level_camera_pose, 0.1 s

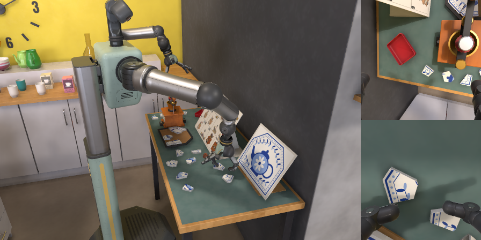R 192 853 1190, -4 100 2, -88 -5 48, 49, tips 0 -34 130, 23 103 129, 0 33 132, -23 103 129. L -39 578 1876, 34 94 -9, -92 32 -21, 126, tips 0 76 145, 23 -103 129, 0 -74 147, -23 -103 129. Base. Camera 903, -1 44 90, 100 3 0
R548713548496600502412495548049t500500500i500500500m500500500r500500500 L490645719534594491408532479126t500500500i500500500m500500500r500500500 B500500500

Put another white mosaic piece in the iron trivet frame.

R552716542495600502410494543050t500499500
